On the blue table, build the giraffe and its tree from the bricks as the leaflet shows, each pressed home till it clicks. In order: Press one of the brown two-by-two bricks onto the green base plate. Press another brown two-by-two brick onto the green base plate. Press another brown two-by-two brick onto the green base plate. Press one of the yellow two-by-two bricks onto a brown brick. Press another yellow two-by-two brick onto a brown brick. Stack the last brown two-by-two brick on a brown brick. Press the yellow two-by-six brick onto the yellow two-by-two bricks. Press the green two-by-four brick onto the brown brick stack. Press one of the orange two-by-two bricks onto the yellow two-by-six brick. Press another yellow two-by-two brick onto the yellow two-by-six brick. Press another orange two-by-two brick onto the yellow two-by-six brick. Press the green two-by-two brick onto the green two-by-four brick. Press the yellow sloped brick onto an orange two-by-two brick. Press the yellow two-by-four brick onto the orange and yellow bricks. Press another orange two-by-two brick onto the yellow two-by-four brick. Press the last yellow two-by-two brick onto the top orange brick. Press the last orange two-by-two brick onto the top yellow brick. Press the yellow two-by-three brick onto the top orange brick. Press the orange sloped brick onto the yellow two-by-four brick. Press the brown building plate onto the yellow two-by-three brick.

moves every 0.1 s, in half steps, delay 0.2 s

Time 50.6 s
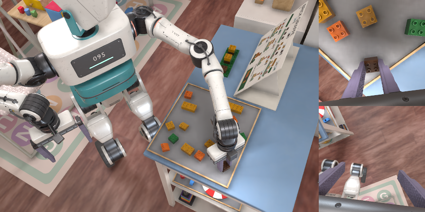C556 R400714352500600500413500450128e328635371 L536764351504600494587500548030e520685428

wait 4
L501486502
L502472506500502500500
L504458528500506500500
L506456557501512502500
L513468589501520502500
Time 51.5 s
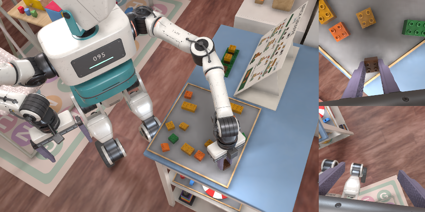C556 R400714352500600500413500450128e328635371 L536760352504600494588500547030e521684429

L514488610501524502500
L514498620501526502500e556484620
L513500623501528502500
L515500624503528501500
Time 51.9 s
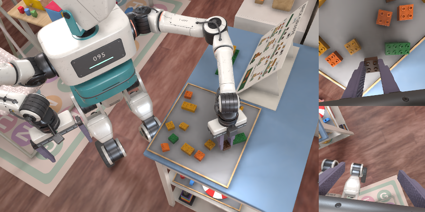C556 R400714352500600500413500450128e328635371 L538755372503600493594500534030e534678448

L515502624503528501500
L515500624503528501500
L515500624502528499500
L515500624502528499500
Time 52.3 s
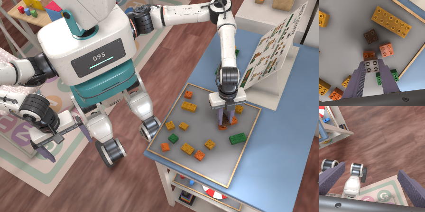C556 R400714352500600500413500450128e328635371 L541755398501600492599500513030e541677475

L517502624503528501500
L516502622503526501500
L516500622503526501500
L515500624502528499500
